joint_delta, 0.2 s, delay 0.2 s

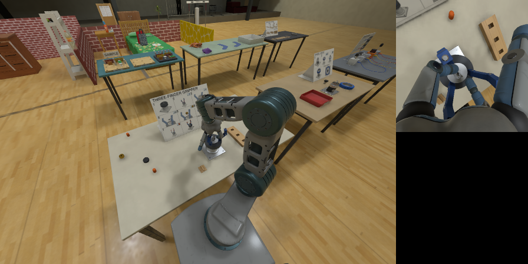R joints 64 -84 4 121 32 50 153, 458 -169 145, 12 -32 -94, -93 -36 0, 28, tips 0 -24 158, 124 0 138, 0 24 157, -124 0 138. Torso joints 529. Base. Head -24 47. Camera 13 131 721, 63 -28 -73, -40 -92 0

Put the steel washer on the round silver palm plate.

R550447532475499491508501t500500500i500500500m500500500r500500500 B500500500
